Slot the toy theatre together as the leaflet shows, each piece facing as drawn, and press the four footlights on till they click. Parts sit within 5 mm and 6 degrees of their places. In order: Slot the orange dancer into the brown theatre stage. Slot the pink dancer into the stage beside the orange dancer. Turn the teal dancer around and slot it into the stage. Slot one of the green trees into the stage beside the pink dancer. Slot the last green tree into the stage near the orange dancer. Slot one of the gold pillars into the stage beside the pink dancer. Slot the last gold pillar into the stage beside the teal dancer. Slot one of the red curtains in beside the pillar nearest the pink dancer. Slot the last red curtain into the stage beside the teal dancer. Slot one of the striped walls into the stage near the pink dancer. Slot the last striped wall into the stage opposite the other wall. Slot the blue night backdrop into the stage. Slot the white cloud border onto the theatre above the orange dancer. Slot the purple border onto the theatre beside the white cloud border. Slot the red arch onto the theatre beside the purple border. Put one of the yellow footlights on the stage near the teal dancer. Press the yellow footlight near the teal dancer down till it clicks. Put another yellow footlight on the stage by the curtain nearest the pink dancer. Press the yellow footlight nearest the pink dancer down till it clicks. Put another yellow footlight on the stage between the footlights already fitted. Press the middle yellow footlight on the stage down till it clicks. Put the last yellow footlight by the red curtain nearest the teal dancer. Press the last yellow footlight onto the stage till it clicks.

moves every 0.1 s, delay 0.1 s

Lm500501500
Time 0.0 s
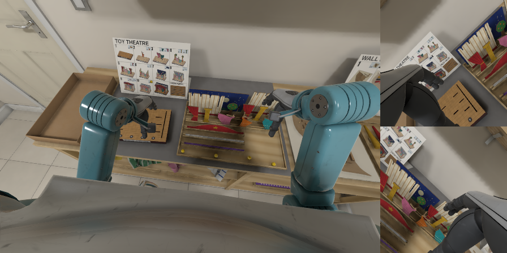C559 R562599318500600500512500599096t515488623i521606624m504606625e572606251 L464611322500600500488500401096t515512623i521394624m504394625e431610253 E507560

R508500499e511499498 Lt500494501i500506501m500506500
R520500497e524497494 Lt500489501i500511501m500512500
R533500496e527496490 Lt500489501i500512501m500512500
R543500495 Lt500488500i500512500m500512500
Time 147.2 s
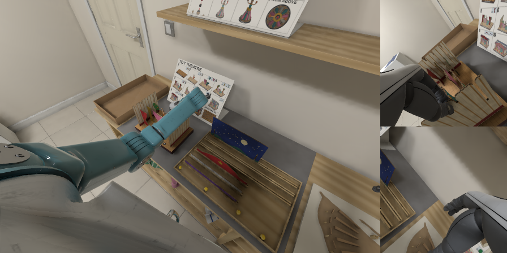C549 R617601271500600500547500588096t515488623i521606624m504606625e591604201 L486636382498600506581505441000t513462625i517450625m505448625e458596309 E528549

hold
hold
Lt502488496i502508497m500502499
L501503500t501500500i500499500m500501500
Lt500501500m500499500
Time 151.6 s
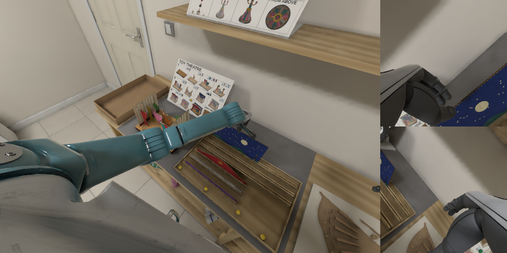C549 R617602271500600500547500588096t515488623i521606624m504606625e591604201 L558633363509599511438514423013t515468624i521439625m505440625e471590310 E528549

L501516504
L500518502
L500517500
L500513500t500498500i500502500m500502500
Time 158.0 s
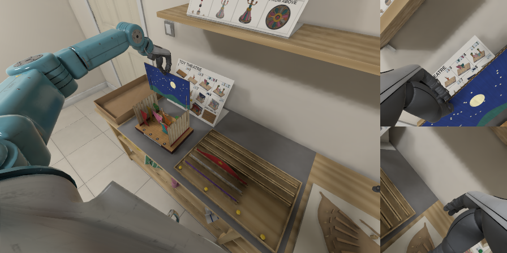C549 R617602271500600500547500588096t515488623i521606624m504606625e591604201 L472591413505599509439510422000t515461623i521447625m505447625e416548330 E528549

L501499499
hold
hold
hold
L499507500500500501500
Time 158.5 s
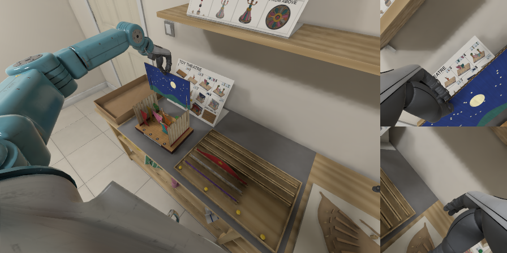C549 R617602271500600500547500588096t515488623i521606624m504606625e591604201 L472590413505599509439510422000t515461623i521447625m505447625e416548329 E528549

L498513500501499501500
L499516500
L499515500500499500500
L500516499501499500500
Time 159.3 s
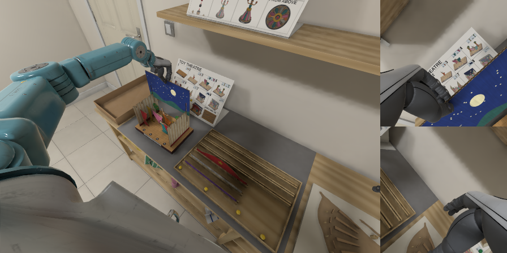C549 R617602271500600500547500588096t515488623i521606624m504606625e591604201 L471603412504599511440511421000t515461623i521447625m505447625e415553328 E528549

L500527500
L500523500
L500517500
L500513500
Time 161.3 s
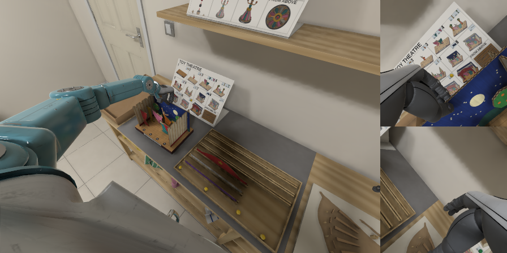C549 R617601271500600500547500588096t515488623i521606624m504606625e591604201 L471636412504599512440512421000t515461623i521447625m505447625e425567328 E528549

L500503500t500493498i499505498m500503499
Lt501500500i500501500m500501500
Lt500501500i500499500m500499500
L499502499t500502500i500498500m500498500
L500501499t500502500i500498500m500497500
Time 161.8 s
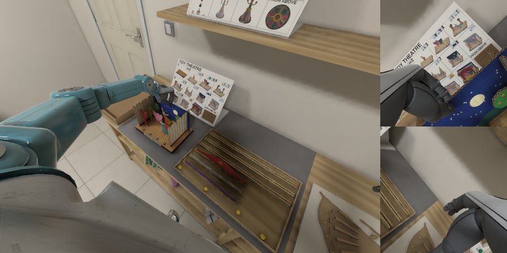C549 R617602271500600500547500588096t515488623i521606624m504606625e591604201 L471636412504599512440512421001t515463624i521446625m505446625e425567328 E528549

L500497500t500502500i500497500m500497500
L500487500t500503500i500497500m500497500
L501477498t500501500i500496500m500496500
L507476489500500499500t500501500i500496500e481483499
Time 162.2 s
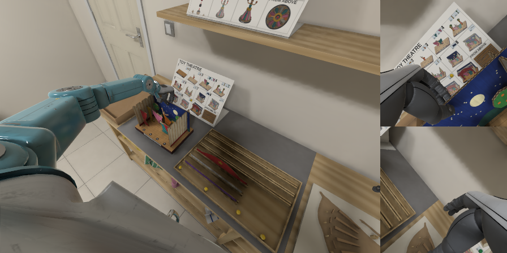C549 R617602271500600500547500588096t515488623i521606624m504606625e591604201 L471634412504599511440511421007t515465624i521443625m505443625e424566328 E528549

L515480477501501499500t500501500
L522489466501501499500
L527497460501501498500m499499500
L529501458
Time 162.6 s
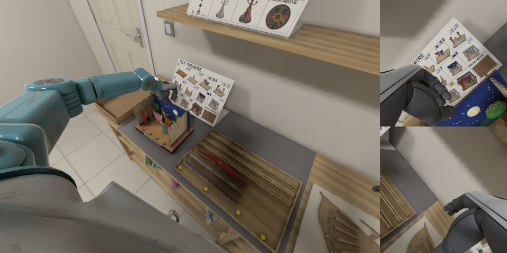C549 R617601271500600500547500588096t515488623i521606624m504606625e591604201 L477626403504599513439513421011t515466624i521440625m505440625e415560326 E528549

L529502457501501498500t500501501
L529507458501501498500
L528513460501501498500
L527519461501501498500
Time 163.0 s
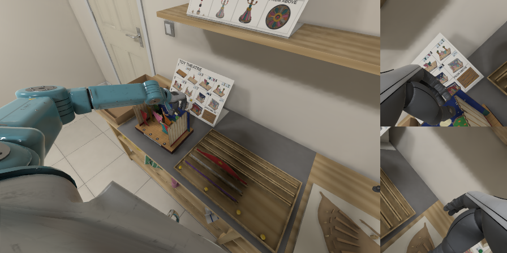C549 R617601271500600500547500588096t515488623i521606624m504606625e591604201 L490627385507599515439516423013t515467624i521440625m504439625e411564323 E528549

L526523462501501498500
L526525463501501498500
L526526463501501498500
L525526463501501498500
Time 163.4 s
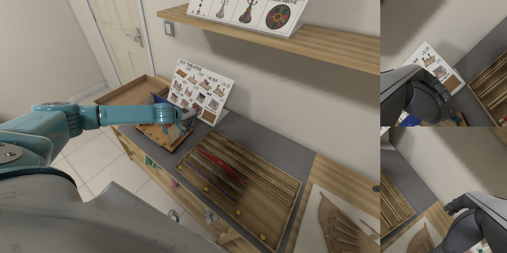C549 R617601271500600500547500588096t515488623i521606624m504606625e591604201 L501636368510598516438519424013t515467625i521439625m504439625e414574319 E528549

L525526463e516525489
L525525463501501499500e518524488
L526525462501501498500e519526485
L525526462501501498500e519527483
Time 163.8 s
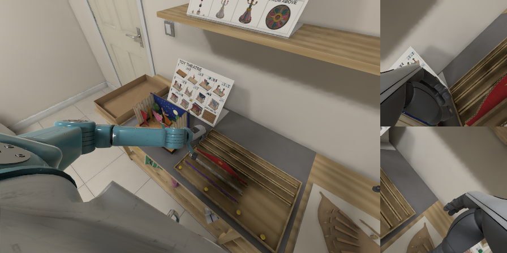C549 R617602271500600500548500588096t515488623i521606624m504606625e591604201 L512647352513598518438522425013t515467625i521439625m504439625e421586314 E528549

L525526463501501499500e521526481
L525525464501501499500e522524479
L523523466501501498500e521521479
L518519472e517517483
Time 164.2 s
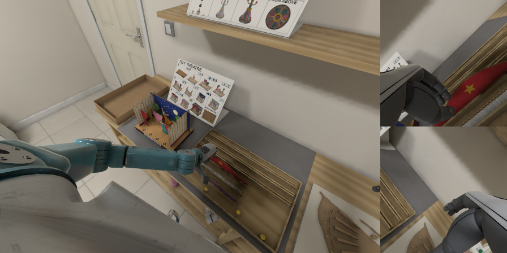C549 R617602271500600500548500588096t515488623i521606624m504606625e591604201 L523658336515597519437524426013t515467625i521439625m504439625e430597306 E528549

L513513480501500499500e513512487
L507507490
L503502497
L501500499
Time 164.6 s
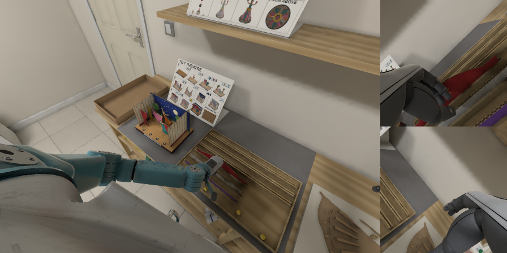C549 R617602271500600500547500588096t515488623i521606624m504606625e591604201 L529664327517596520438526426013t515467625i521439625m504439625e436602300 E528549

hold
L500501500
L499508501
L498515502
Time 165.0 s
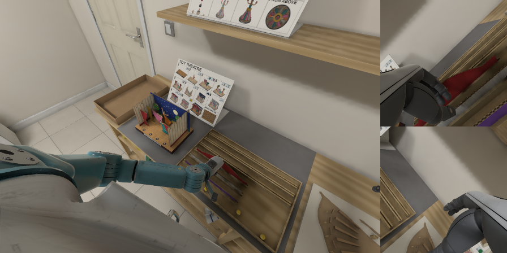C549 R617602271500600500547500588096t515488623i521606624m504606625e591604201 L530665327517596520438526426013t515467625i521439625m504439625e436602300 E528549

L499517501
L500514501t500496500i500502500m500503500
L500508501498500501500t500494500i500504500m500505500
L500502500497500503500t500494500i500504500
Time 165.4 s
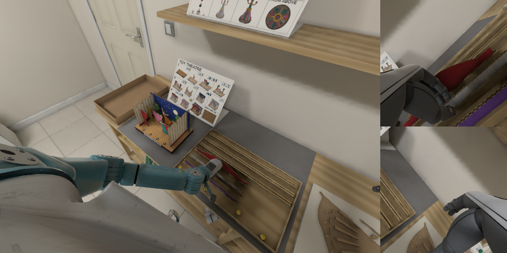C549 R617602271500600500548500588096t515488623i521606624m504606625e591604201 L529671328517597520438526426010t515466625i521440625m504440625e438604298 E528549

L501500500496500504500t500494500i500505500m500505500
L501499501496500504500t500494500i500505500m500503500
L500500501496500503500t500497500i500505500m501500500
L500499501496500503500t500494498i500503499m500502499
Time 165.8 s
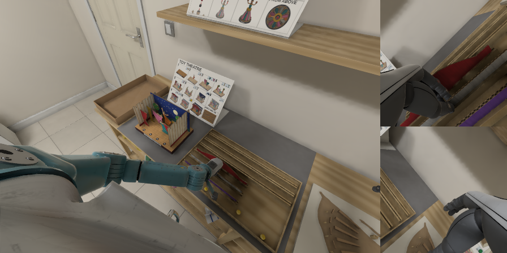C549 R617602271500600500548500588096t515488623i521606624m504606625e591604201 L529671328512598514436518425001t515461625i521444626m504444626e439603300 E528549

L500493500t501487495i499507497m500505498
L500485500499500501500t502481492i499511495m500507497
L500479500t502481492i499512495e495493509
L500474500t502481492m501508496e495492510
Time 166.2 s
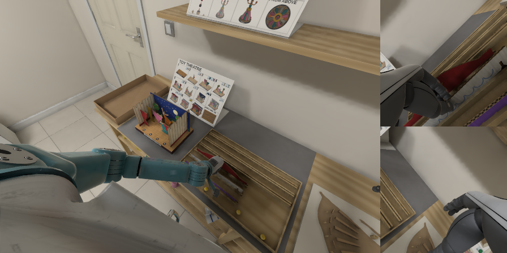C549 R617602271500600500547500588096t515488623i521606624m504606625e591604201 L529667327509599511436514424000t515459624i521445626m504444626e439601302 E528549

L500469500i499512495e494492510
L500465500e494492511
L500469501e496492510
L500477500
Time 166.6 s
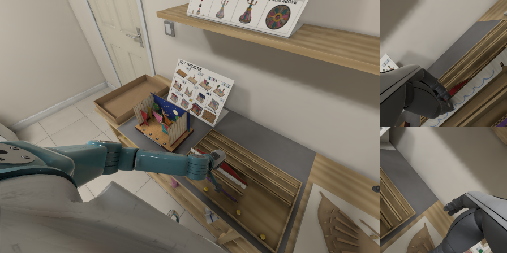C549 R617602271500600500547500588096t515488623i521606624m504606625e591604201 L529653327509599511436515424000t515458624i521445625m504445625e436598307 E528549

L500487500
hold
hold
hold
L495492507
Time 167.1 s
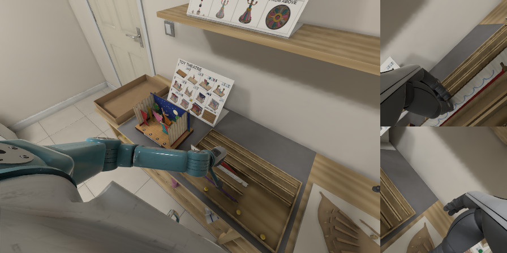C549 R617602271500600500547500588096t515488623i521606624m504606625e591604201 L529649327509599511436514424000t515458624i521445625m504445625e436596308 E528549

L488482514
L481472521500499500500
L477467526
L476464528
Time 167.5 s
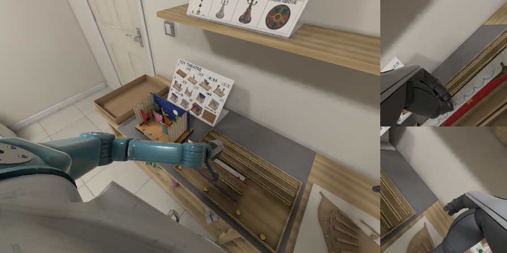C549 R617602271500600500547500588096t515488623i521606624m504606625e591604201 L525642333509599511436515424000t515458624i521445625m504445625e431592312 E528549

L476463529500499501500e477471516
L475463529e477470514
L474466529e476471510
L471477533e475474505
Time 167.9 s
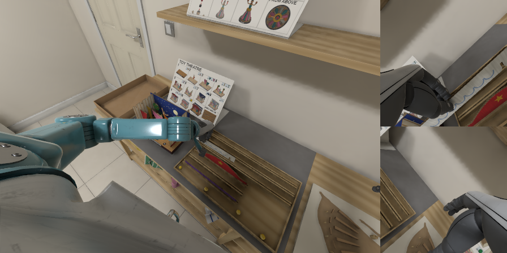C549 R617602271500600500548500588096t515488623i521606624m504606625e591604201 L514626345508599511437514423000t515458624i521445625m504445625e421580318 E528549

L467489537501499501500e475477501
L465496539e477479499
L465498540
L465498540500499500500
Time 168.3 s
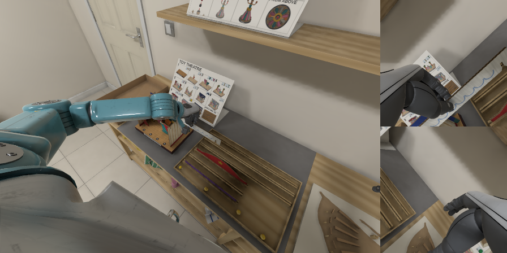C549 R617601271500600500547500588096t515488623i521606624m504606625e591604201 L500619361507599512438514423000t515458624i521445625m504445625e410570319 E528549

L465498540
L465498540501499501500
L465499540501499501500
L466499540
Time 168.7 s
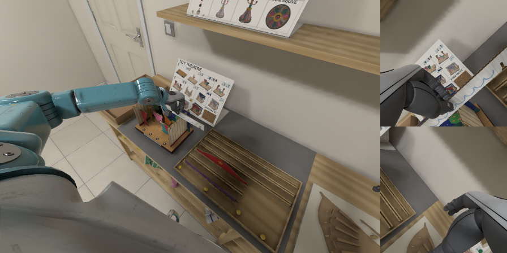C549 R617601271500600500547500588096t515488623i521606624m504606625e591604201 L485618378507599513438514422000t515458624i521445625m504445625e404563318 E528549

L466498540500499500500
L466498539501498501500
L468500535
L479506524
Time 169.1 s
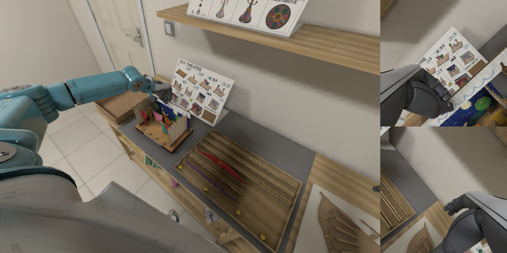C549 R617601271500600500547500588096t515488623i521606624m504606625e591604201 L470618396506599513440514421000t515458624i521445625m504445625e403560319 E528549

L490512512
L496510504
Lt503482493i499513495
hold
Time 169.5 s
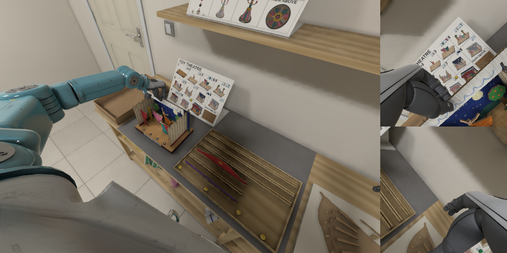C549 R617601271500600500547500588096t515488623i521606624m504606625e591604201 L464621402506599513440514421000t515458624i521445625m504445625e405561320 E528549

hold
L501506500
L502512500
L502514500
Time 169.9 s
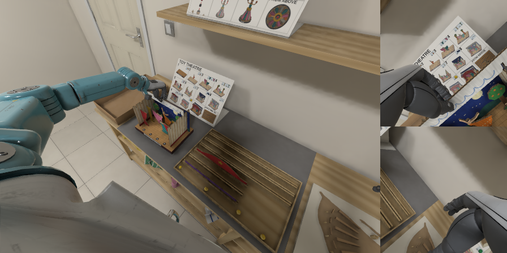C549 R617601271500600500547500588096t515488623i521606624m504606625e591604201 L464623402505599514440514421000t516459625i522446626m504445625e406562320 E528549

L500513500
L500513500
L500514500e505502502
L500514501500499500500
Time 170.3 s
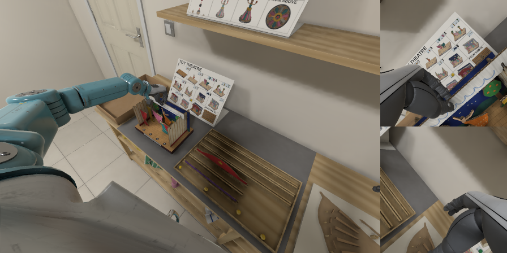C549 R617601271500600500547500588096t515488623i521606624m504606625e591604201 L464629402505599513440514421000t516459625i522446626m504445625e408564320 E528549

L499513501
L499514500
L499512500500500501500
L500507500
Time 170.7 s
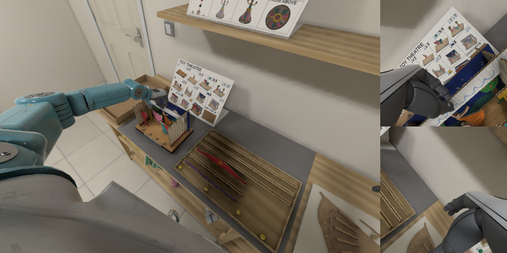C549 R617602271500600500548500588096t515488623i521606624m504606625e591604201 L464635403505599513441514421000t516459625i522446626m504445625e410566321 E528549

L500503500
hold
hold
L500504500499500500500t502486495i498509496m500505498
Lt501495499i499503499m500502500
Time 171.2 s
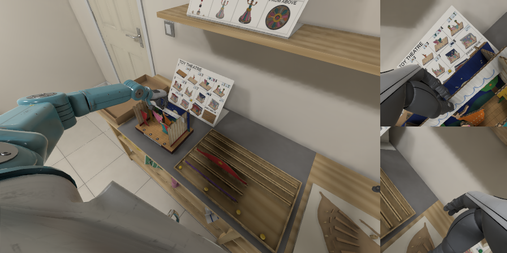C549 R617602271500600500547500588096t515488623i521606624m504606625e591604201 L464635403505599514441514421000t516459625i522446626m504445625e410567321 E528549

Lt500501500i500499500m500499500
Lt500501500i501499500m500499500
L500502500t500501500i501498500m500498500
L500497500t500502500i500498500m500497500
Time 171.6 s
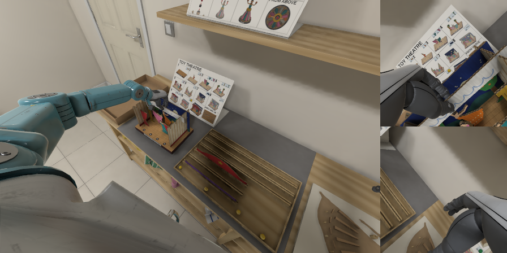C549 R617602271500600500547500588096t515488623i521606624m504606625e591604201 L464636403505599513441513421002t516461625i522444626m504444626e411567321 E528549

L500487499t500506500i500494500m500494500
L501478498t500506499i499495499m500496499
L508476489i499497500m500498500
L516482477500501500500
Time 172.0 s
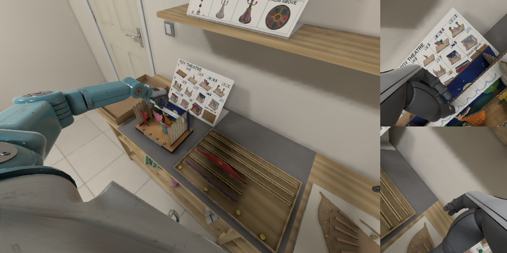C549 R617602271500600500547500588096t515488623i521606624m504606625e591604201 L464631402505599513441513421011t515465625i522440625m504439626e409565321 E528549

L522490466
L527497460499501499500
L529500458
L529502459499501499500
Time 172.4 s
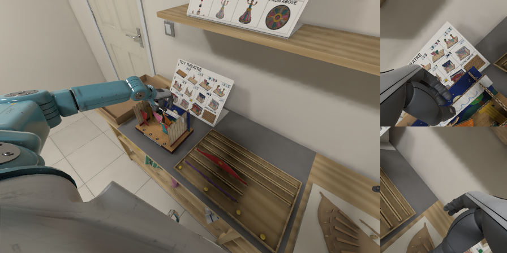C549 R617602271500600500547500588096t515488623i521606624m504606625e591604201 L473626389505599513440514421013t515467624i522439626m504439626e403563318 E528549

L529506459
L528512460500501499500
L526518462
L526523463499501500500
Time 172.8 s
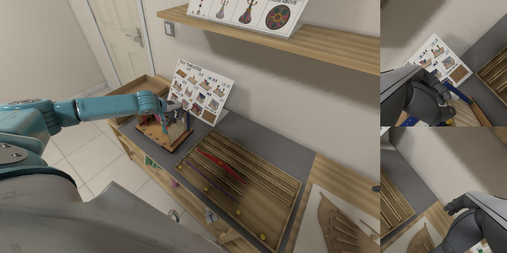C549 R617602271500600500547500588096t515488623i521606624m504606625e591604201 L486629371506599513439514422013t515467624i522439626m504439626e403568315 E528549

L525525463499501500500e513522496
L525525463
L525525463500501499500
L525525463
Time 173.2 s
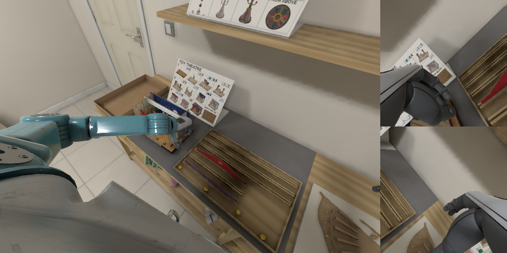C549 R617602271500600500547500588096t515488623i521606624m504606625e591604201 L496639355507599512438514422013t515467624i522439626m504439626e409578313 E528549

L525526463499501500500
L526526464499501500500
L525525464500501499500
L525524464e521523484
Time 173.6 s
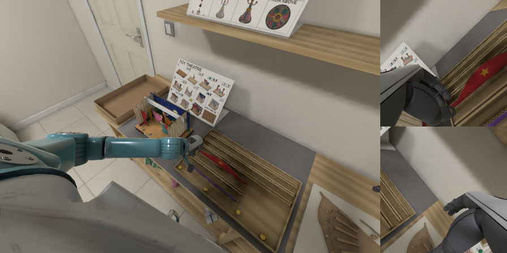C549 R617602271500600500548500588096t515488623i521606624m504606625e591604201 L508650339508599511438514423013t515467624i522439626m504439626e417590307 E528549

L524524464500501500500
L523523467500501500500
L519519473500501499500
L513513480
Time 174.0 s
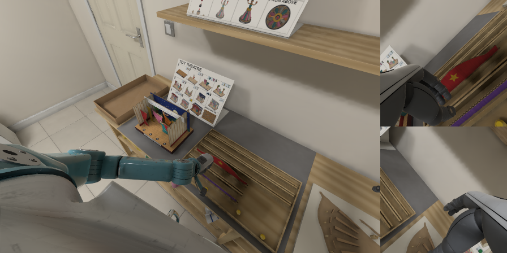C549 R617602271500600500548500588096t515488623i521606624m504606625e591604201 L518660324509599511437514424013t515467624i522439626m504439626e426600299 E528549

L507507489
hold
hold
hold
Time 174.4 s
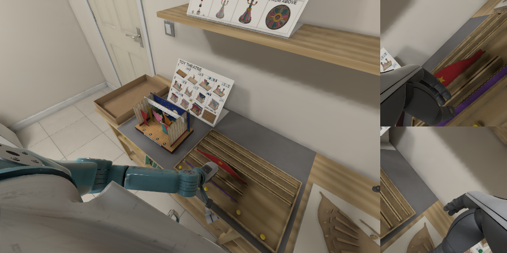C549 R617602271500600500547500588096t515488623i521606624m504606625e591604201 L522664318509599511436515424013t515467624i522439626m504439626e430603295 E528549

hold
hold
L499500501
hold
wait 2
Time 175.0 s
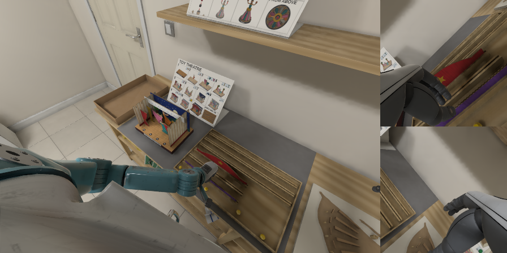C549 R617602271500600500547500588096t515488623i521606624m504606625e591604201 L522664319509599511436515424013t515467624i522439626m504439626e429603296 E528549

L501508500
L502516500500499500500
L501518499
L501515499t500498501i500504500m500504500
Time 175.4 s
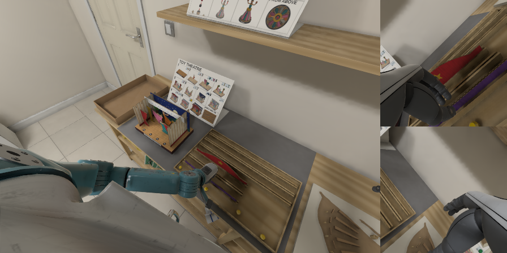C549 R617602271500600500547500588096t515488623i521606624m504606625e591604201 L522668319509599511437515424013t515467624i522439626m504439626e431604294 E528549

L500510500499500501500t500496501i500506500m500506500
Lt500495500i500506499
L500500501498500501500t500494499i500507499m500506499
Lt500494500i500506500m500506500
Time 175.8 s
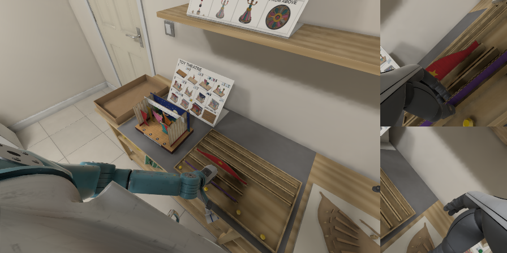C549 R617602271500600500547500588096t515488623i521606624m504606625e591604201 L522672319508599510437513424004t516464625i522444625m504444626e432605293 E528549

L500500500499500501500i499500500m500501499
L500499499499500502500t500497499i499502499m500502499
L500493499t501490495i499507496m500504497
L500484500t501485493i499513494m501508496e497495508
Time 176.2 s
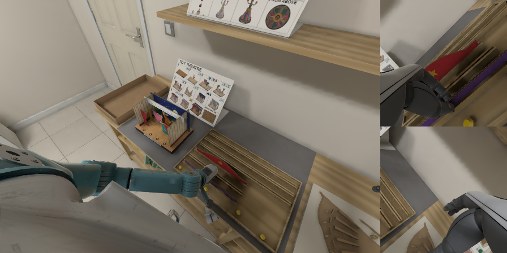C549 R617602271500600500548500588096t515488623i521606624m504606625e591604201 L522671319506599508437510423001t515461625i521445626m504444626e433605294 E528549

L500478500t502484493
L500475500i499512495m501508496
L500469500m500507497
L500465500
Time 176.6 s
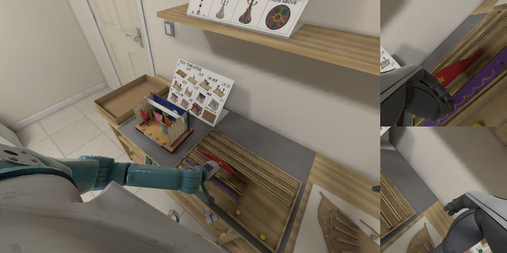C549 R617602271500600500547500588096t515488623i521606624m504606625e591604201 L522662319506599508437510423000t516460624i521447625m505446625e431603297 E528549

L500469500
L500477500
L500487501
hold
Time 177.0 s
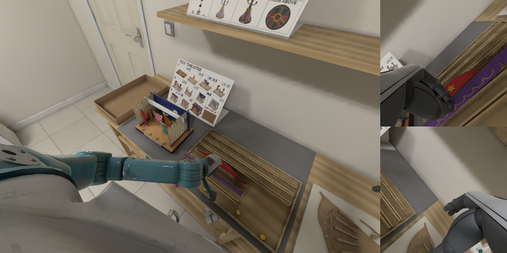C549 R617602271500600500547500588096t515488623i521606624m504606625e591604201 L522649319506599508437510423000t516460624i521447625m504446625e430601300 E528549

L500500500
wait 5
L501500499
Le500498504
L500500500
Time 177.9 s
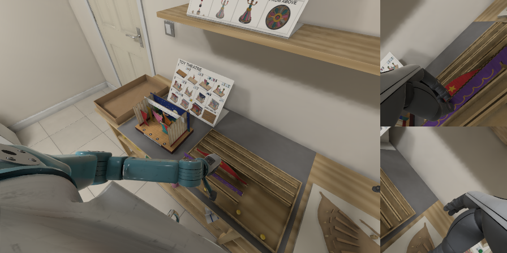C549 R617602271500600500547500588096t515488623i521606624m504606625e591604201 L522649318506599508437510423000t516460624i521447625m504446625e430601300 E528549

hold
L497496503499500500500
L491487510
L485478518
